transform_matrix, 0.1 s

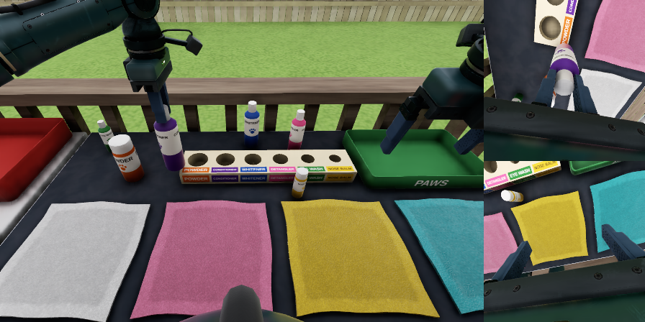R 406 -293 253, 17 0 -98, -1 -100 0, 110. L 561 171 220, -1 0 -100, -100 0 1, 27. Base. Head 0 42. Camera 113 0 482, 74 0 -67, 0 -100 0
right matrix: 0.985 -0.009 0.175 0.406 -0.009 -1.000 -0.002 -0.293 0.175 0.000 -0.985 0.253; gripper: 0.110
left matrix: -0.003 -1.000 -0.006 0.561 -1.000 0.003 0.002 0.171 -0.002 0.006 -1.000 0.220; gripper: 0.027
base: 0.000 0.000 0.000
head: -0.001 0.731

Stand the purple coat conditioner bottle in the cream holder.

right matrix: 0.985 -0.009 0.175 0.406 -0.009 -1.000 -0.001 -0.293 0.175 -0.001 -0.985 0.253
left matrix: -0.004 -1.000 -0.003 0.572 -1.000 0.004 0.002 0.141 -0.002 0.003 -1.000 0.221; gripper: 0.022
head: -0.004 0.733
